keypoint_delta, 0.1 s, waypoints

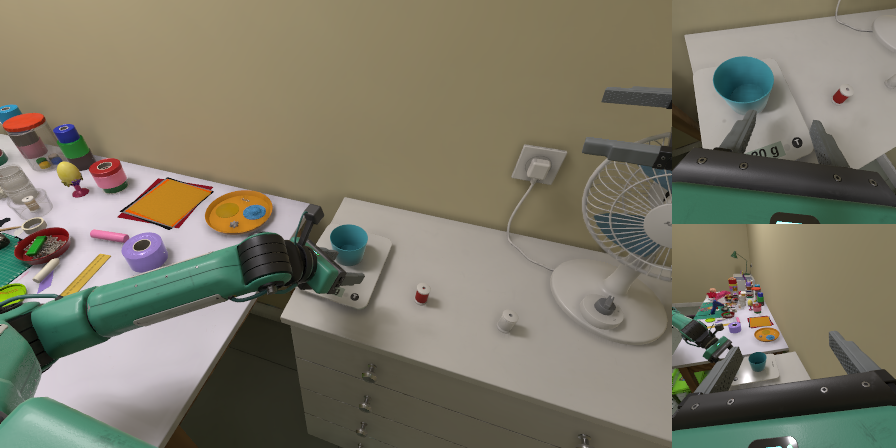R 362 218 446, -79 15 59, 55 -22 80, 110. L 16 537 462, 60 63 50, 64 0 -77, 69. Camera 625, 0 68 74, 100 0 0

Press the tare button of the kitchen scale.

R501500500 L515509475490505502511504486
